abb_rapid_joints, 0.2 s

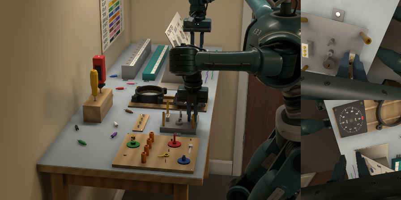R joints 136 58 -122 125 -66 85 -32, 351 -239 215, -1 -1 -100, 100 1 -1, 24. L joints 95 23 -113 118 85 -70 6, 335 52 26, -1 0 -100, -100 -1 1, 11. Torso joints 408. Base. Camera 181 1768 809, 17 -91 -38, -98 -18 -1
T_ROB_R: MoveAbsJ [136.4,58.1,-122.4,124.5,-66.0,85.3,-32.1], vmax, fine, tool0;
T_ROB_R: g_MoveTo 23.6;
T_ROB_L: MoveAbsJ [95.3,22.9,-112.7,118.1,84.9,-69.6,5.8], vmax, fine, tool0;
T_ROB_L: g_MoveTo 10.7;
Set_torso [408.2];
Set_base [0.0,0.0,0.0];

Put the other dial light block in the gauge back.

T_ROB_L: g_MoveTo 25.7;
Set_base [-0.1,0.1,0.0];
